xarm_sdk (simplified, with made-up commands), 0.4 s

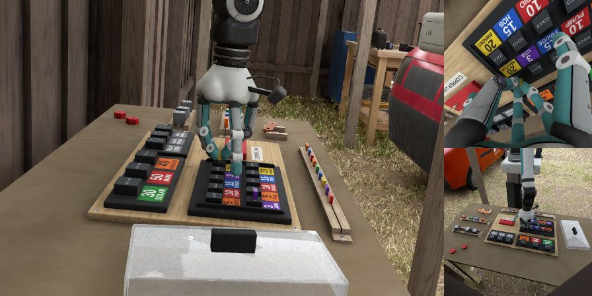R 573 160 911, 3 0 -100, 100 -4 3, 2, tips 0 -7 146, 89 -29 145, 6 8 146, -6 8 146, -90 -29 145. Base. Camera 592 1028 1153, -3 -96 -26, -100 0 8
arm.set_servo_cartesian([572.5, 160.0, 910.5, 178.0, 0.0, 87.9])
arm.set_gripper_position(10)
arm.move_thumb(0.0, -7.5, 145.7)
arm.move_index(89.2, -29.0, 144.9)
arm.move_middle(5.6, 7.8, 146.1)
arm.move_ring(-5.8, 7.8, 146.4)
arm.move_little(-89.9, -29.2, 144.6)
base.move(0.0, 0.0, 0.0)

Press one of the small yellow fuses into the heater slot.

arm.set_servo_cartesian([571.2, 160.0, 904.1, 172.4, 0.0, 87.9])
arm.set_gripper_position(31)
arm.move_thumb(0.0, 12.7, 131.3)
arm.move_index(89.2, -29.2, 144.8)
arm.move_middle(-5.8, -9.0, 132.6)
arm.move_ring(4.6, -8.0, 133.9)
arm.move_little(-90.0, -29.2, 144.5)
